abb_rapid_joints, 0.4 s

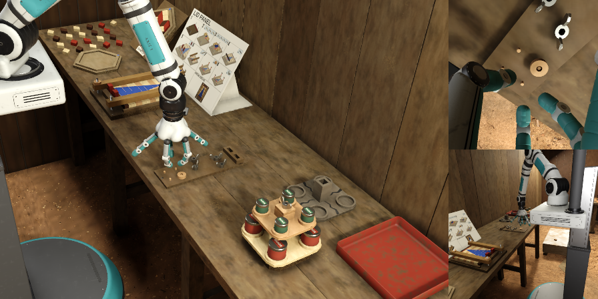R joints 34 40 117 1 23 65, 436 -253 878, 0 0 -100, -17 -99 0, 37, tips 0 -27 147, 113 -37 129, 16 22 146, -16 21 146, -112 -36 130. Torso joints 772. Base. Camera -96 -1494 1827, 41 72 -56, 88 -47 5
MoveAbsJ [34.2,39.7,116.9,0.5,23.2,64.9], vmax, fine, tool0;
g_MoveTo 37.4;
Set_thumb [0.0,-26.8,146.7];
Set_index [113.0,-36.8,129.0];
Set_middle [16.0,21.6,146.3];
Set_ring [-15.5,21.4,146.2];
Set_little [-112.1,-36.4,129.7];
Set_torso [771.9];
Set_base [0.0,0.0,0.0];

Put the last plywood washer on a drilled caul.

MoveAbsJ [34.0,42.5,114.3,0.5,23.0,65.0], vmax, fine, tool0;
g_MoveTo 38.0;
Set_index [112.3,-37.0,129.0];
Set_middle [16.0,21.7,146.3];
Set_ring [-15.5,21.6,146.2];
Set_little [-111.9,-36.4,129.9];
Set_base [0.0,0.1,0.0];
